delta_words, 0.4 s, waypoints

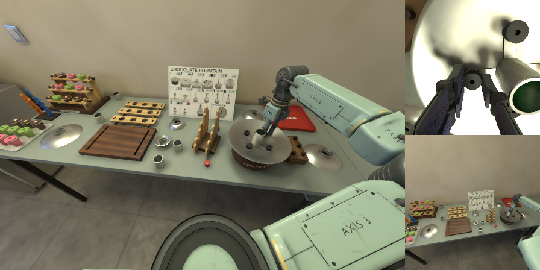R 291 426 446, 0 100 0, -84 0 -55, 23. Base. Camera 551, 0 71 70, 100 0 0

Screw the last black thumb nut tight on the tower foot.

R right 1 up 1 away 1 cw 55 close 7 B501501500
